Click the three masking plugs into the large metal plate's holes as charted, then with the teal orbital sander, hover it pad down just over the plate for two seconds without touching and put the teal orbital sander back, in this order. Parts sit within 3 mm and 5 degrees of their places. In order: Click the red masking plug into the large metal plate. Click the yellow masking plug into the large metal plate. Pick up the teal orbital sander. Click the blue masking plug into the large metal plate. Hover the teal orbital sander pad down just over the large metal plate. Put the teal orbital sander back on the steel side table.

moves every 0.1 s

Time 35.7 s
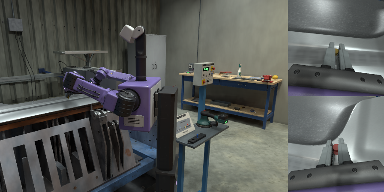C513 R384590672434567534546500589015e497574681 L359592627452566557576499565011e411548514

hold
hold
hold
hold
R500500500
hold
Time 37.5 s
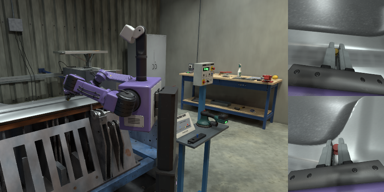C513 R383594672434567534546500589015e497575680 L359596627452566558577500564011e411551516

R498516501499500497500 L499515501498500498500
R497520502498500496500 L498519502497500497500
R497521502 L498520502
hold
hold
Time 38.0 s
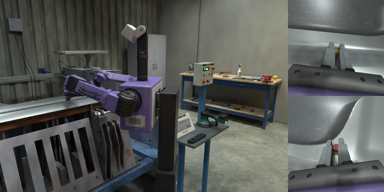C513 R383594672434567534546500589015e496575680 L359597627452566557577500564012e411552517

hold
hold
R498513501499500497500 L498511502499500499500
R499506500500500499500 L499505501500500500500
R499501500 L499500500
R499497500 L499497500500500500500
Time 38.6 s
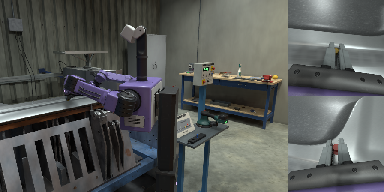C513 R383594672434567535546500589015e497575680 L359597627452566558577500564011e411551516

L500496500
R499496500
L500496500
hold
hold
R500496500500500501521 L500496500501500501521
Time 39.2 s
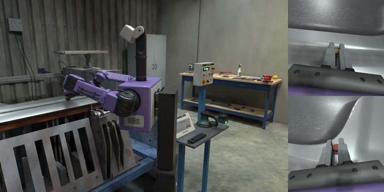C513 R383595672435568534546500589015e497575680 L359597627452567557576500564011e411551516

hold
hold
hold
R500494500500500500503 L501492499500500500503
R502481499 L502475497
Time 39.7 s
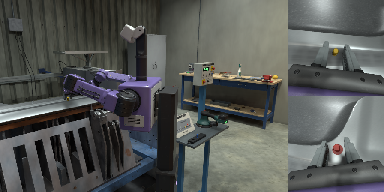C513 R383593672434567534546500589039e497575680 L359595627451566558576500564035e411550516

R506468498500500500503 L507460488500500500505
R511461498 L512456475500499500500
R520464502500502501504 L518464460500497500504
R531473508501505501500 L522477448500496500500
R540483514501508501504 L525488439500495500504
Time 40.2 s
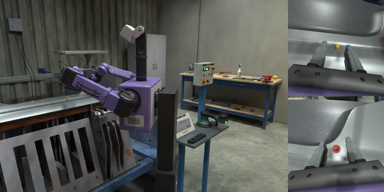C513 R389580673435567535547500588046e499571681 L364581617450565557575500566044e411540504

R547491518501510500500 L526493435500495500500
R550495519500511500503 L527495434500494500504
R551496519500511500500 L527496433500494500500
R551497519500511500504 L528496433500494500504
R551497520500511500500 L527496433500494499500
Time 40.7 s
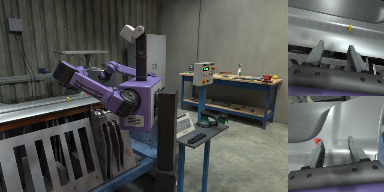C513 R406578680439566544558500581057e517567680 L373578593445564554570500571056e414532478

R551498520500511500503 L527496433500495499504
R551497520501511500500e548490484 L527496434500495499500
R542498516501509500500e540492485 L523497445499495500500e524500450
R527499510 L515499464e517499469
R512500505500503500500
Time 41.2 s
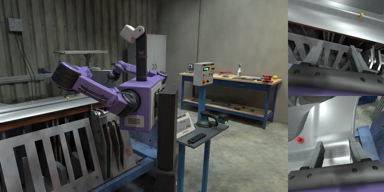C513 R427576687446565553570500572060e535564675 L385576567441564550565500576060e423532456

hold
hold
hold
hold
hold
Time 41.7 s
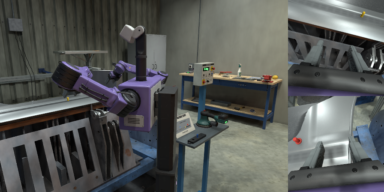C513 R427577688446565553570500571060e536564675 L385576566441564549564500576060e424531456

R501499499
R501499499 L500500499
hold
hold
hold
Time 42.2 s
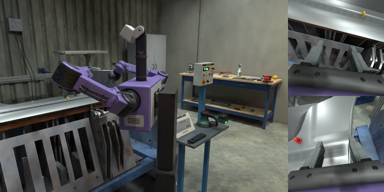C513 R427576688446565553570500571060e536564675 L385576566441564549564500576060e424532455

B499500501
R500500500 B495500503
B488500507
B481500511
B475500515
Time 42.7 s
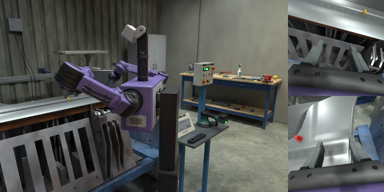C513 R428577686446566552569500572060e538564674 L388577563441565548563500578060e430532453

B469499518
B463499522
R500500499 B458499525
B452499527
L502499499 B447499531
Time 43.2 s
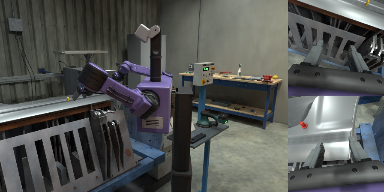C513 R436577674442565548563500578060e546564672 L406576549437565543557500582060e456532443

B442498533
B438498537
B434498538
B431497540
B428497542
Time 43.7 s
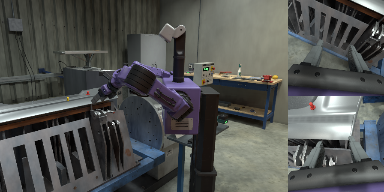C513 R450576660436565541554500584060e561564670 L435576531432564536547500588060e502532431

R500500500 B426497543
B424497542
B423497545
B422497545
B422496546
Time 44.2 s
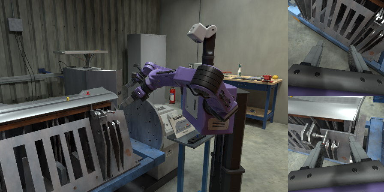C513 R473576641430565529539500592060e578564670 L480576512427564523531500595060e558532424

B422496546
B422496544
B424497542
B426497542
B429497540
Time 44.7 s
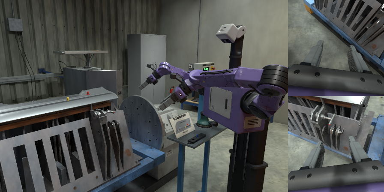C513 R497576627426565518523500597060e596564673 L525576501424564511515500599060e615532427

B432497539
R499500500 B435497537
B439498535
B444498532
B449498529
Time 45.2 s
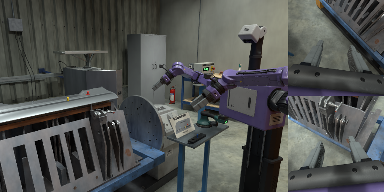C513 R518576619425565508510500599060e610564677 L563576498423564501502500600060e662532437

B453498527
R498501500 B459499522
B465499519
B471499516
R499501501 L497501500 B476499513
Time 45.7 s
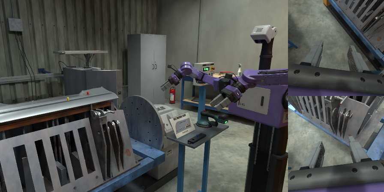C513 R532576615424565501501500600060e618564681 L586576498424564495493500600060e691532446

R499501500 B483499508
L498501500 B490499505
B496499502
B495499494
B490500482
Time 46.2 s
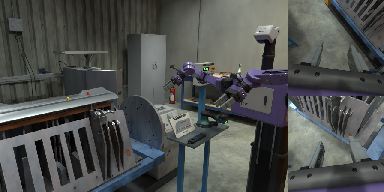C513 R536576617424565501501500600060e622564683 L591576500424564494492500600060e696532448

B483500467
R504498505 L504497504 B476500452
L503497505 B470501439
R503499504 B465502426
L500500502500501500500 B462503418
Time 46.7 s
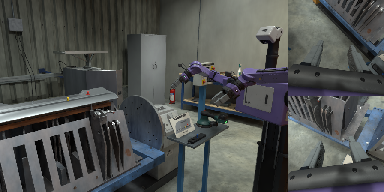C513 R556576647425565513516500599060e653564699 L592576523424564506508500600060e688531455

R501500501 B459503415
R502499500500501500500 B458504414
B458504414
B460504418
B463503426
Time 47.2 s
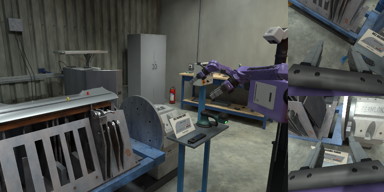C513 R598576688431565532542500591060e710564713 L601576558428565526535500594060e674532470

R498500498 B467503435
B473502446
B479502458
R497500498 L498500498 B486502473
B493501487
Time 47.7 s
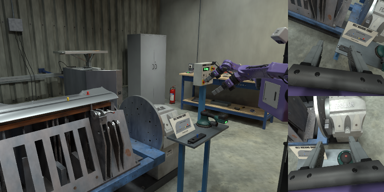C513 R638576711439565545560500580060e746564714 L614576584435564540553500585060e668532480

R496501498500499499500 L498501497
hold
L498501498500499500500
hold
R502499501
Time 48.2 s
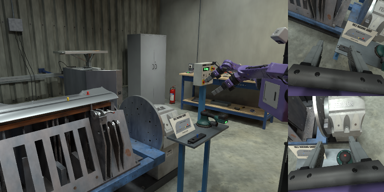C513 R637576711440566545559499581060e747564714 L613576584435564540553500585060e669532480

L501499501500500500500
hold
hold
hold
hold
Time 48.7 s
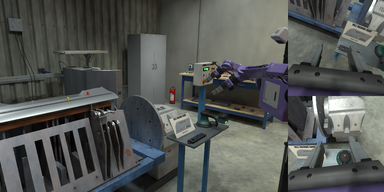C513 R638576711440566545559500581060e747564714 L614576584435565540553500585060e668532480

L501500500
hold
R500501500 L500501501
R503514499494499500500 L499516510500501500500
R508531499486498499500 L498536522500503500500
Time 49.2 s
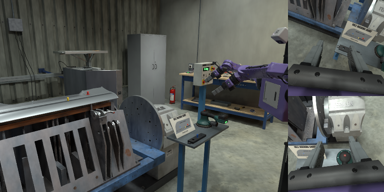C513 R638577711439566544559500581060e747564714 L614577584435564540553500585060e668532481

R513546500479497499500 L497553533499505499500
R514554500476496499503 L497561539499506499500
R515556500475496499500 L496563541500506499500
R515555499475496499500e528505487 L497565540500506499500
R515554498475496499500 L497565539500506500500
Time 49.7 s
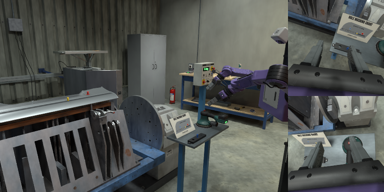C513 R643597711439577519555524580063e759567709 L612600599439566544559500581060e655538495

R516553498475496499500 L497565539500506500500
R516553498476496499500 L497564540500506500500
R516553499476496499500 L497564540500506499500
R515553500476496499500 L497564540500506499500
R515553499475496499503 L497564540500507499500
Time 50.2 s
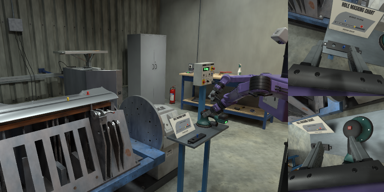C513 R649617710440580491552547571063e765570706 L611623613443567548564501577060e645552513

R515552499475496499500 L497564540500507500500
R516552499475496499500e494512503 L497564539500506500500
R516551499476496499500 L497564539500506500500
R516550499476496499500 L498563539500506499500
R512537499482497499500 L498548530
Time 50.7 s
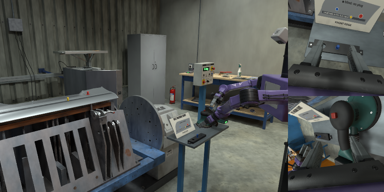C513 R656640710443571458549570552066e763576707 L609652631448568552571500570060e642572529

R507521500 L499528517
hold
L500502500
hold
L500500500
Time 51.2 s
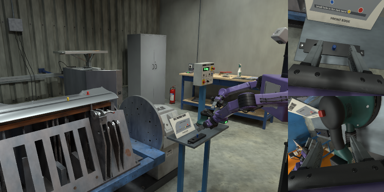C513 R657646710444567451549574546066e761578708 L609659635450568554573500569060e643578534

hold
hold
R499501500 L499500501
R499502500 L499500501
hold
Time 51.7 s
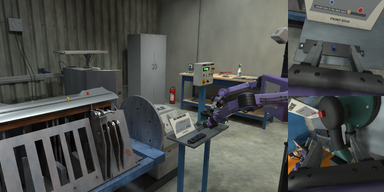C513 R657646710444567451549574546066e760578708 L609659635450568554573500569060e644578534

L499500501
hold
hold
L500500500
R499500499500500500494 L500501500500500500481
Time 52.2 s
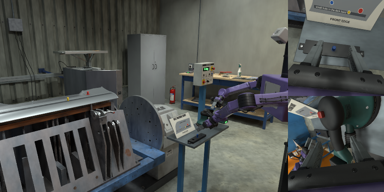C513 R657646710444567451549574546066e760578708 L608659636450568554573500569056e644578535

R494507494 L496511505
R486516487500499500491 L490523510500500500492
R481523482 L487531512
R480524481 L488532511500500501497
R482521484 L492528508
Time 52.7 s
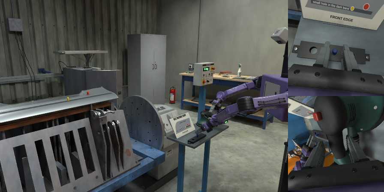C513 R651653705445567451548574547055e755579711 L605669639450568553573500569030e646585540

R486516486 L495523505
R491510491 L498515502
L499508501
hold
R500500500500500500460 L500501500501500500470
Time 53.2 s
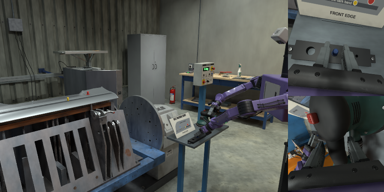C513 R648657702445567451548574547053e750579712 L604674640449567553573500569028e648591543

R500500499500500500460
R500500499500500500461
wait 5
R500499499 L500500499
hold
hold
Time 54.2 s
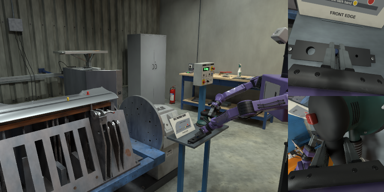C513 R648657702445567451549574547037e750579712 L604674640449567554573500569011e648591542

R500485499 L500485499
R500471499 L500470498
R499454499 L499456493500499500500
R500442499e520493493 L499450485500498500500
R502429498499500502500e518491493 L497448473500496500500
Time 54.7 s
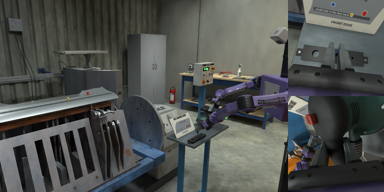C513 R648647702446568451549573547037e754578711 L603663639449567554572500569011e645582538

R502423498 L495448464500494501500
R500420498 L494449457500493501500
R499421497 L493449455501492501500e496458460
R498422492 L493449454501491501500e500456459
R497422487 L492449453501491501500e504457460
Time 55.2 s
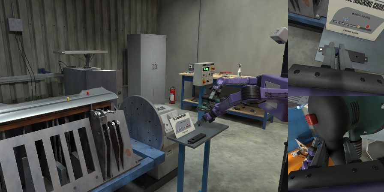C513 R648616701445568451549574547037e760575709 L600640622443566548564500577011e642566523

R495424478500502502500 L493449453500491501500e507461460
R492427471500504502500 L492449452500492501500e510464459
R489431463500505502500 L492449453500492501500e513465459
R488436457499506501500 L492449452501491501500
R487441453499506501500 L493449452501491501500
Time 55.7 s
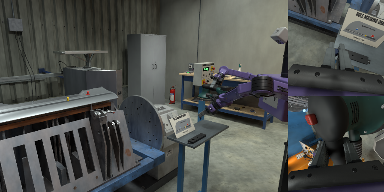C513 R644589688442568455552574543037e758574710 L597620603436565542555500583011e646551506

R487443450499505501500 L493449453501491501500
R486445449500505502500 L493448453500491501500
R486446448500505502500 L493448453500491501500
R486447448500505502500 L493449452500491501500
R487446447499505501500 L493449453501492501500
